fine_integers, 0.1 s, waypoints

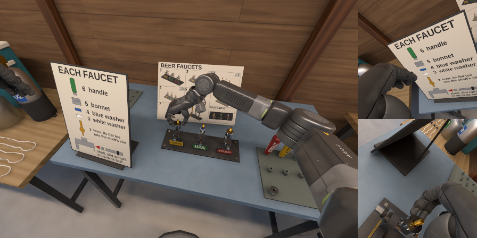R 523 -83 128, -1 -1 -100, 28 96 -2, 29, tips 14 24 124, 23 68 125, 5 68 124, -10 42 60, -22 40 55. L 342 271 423, 0 0 -100, -100 0 0, 96, tips 15 12 123, 21 -106 124, 4 -106 125, -13 -107 122, -28 -104 102. Base. Head -9 45. Camera 72 -12 619, 69 -11 -71, -16 -99 0
52298,-8296,12779,-4410,-31050,227,2853,1409,2442,12429,2343,6805,12492,547,6784,12438,-995,4191,5992,-2155,4025,5479,34213,27051,42274,22205,-22180,39,9600,1507,1201,12308,2108,-10567,12423,399,-10620,12530,-1252,-10690,12154,-2813,-10437,10222,0,0,0,-1634,7938

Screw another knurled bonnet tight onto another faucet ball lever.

52303,-8336,12864,9247,-30009,155,2846,1521,2639,12431,2339,6763,12497,545,6795,12435,-991,4107,6518,-2135,3915,5916,34163,26967,42253,22213,-22197,-4,9600,1507,1201,12308,2108,-10566,12423,399,-10619,12530,-1252,-10690,12154,-2813,-10437,10222,2,0,7,-1735,7925
